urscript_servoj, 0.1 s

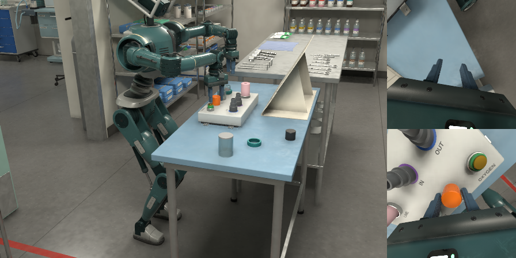R joints 90 34 -93 108 -91 87 114, 417 -103 84, 0 0 -100, -64 -77 0, 48. L joints 89 77 -86 124 -89 92 -88, 360 318 116, 0 -1 -100, -71 71 -1, 43. Torso joints 376. Base. Camera 1050 -1914 728, -36 85 -38, 93 38 -3
servoj([1.5677, 0.5936, -1.6270, 1.8928, -1.5875, 1.5175, 1.9937]) # right
rq_move(143) # right
servoj([1.5524, 1.3357, -1.5054, 2.1596, -1.5451, 1.6049, -1.5343]) # left
rq_move(155) # left
set_torso([0.376])
set_base([0.000, 0.000, 0.0000])

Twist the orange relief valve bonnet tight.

servoj([1.5627, 0.5984, -1.6212, 1.9009, -1.5971, 1.5165, 1.5350]) # right
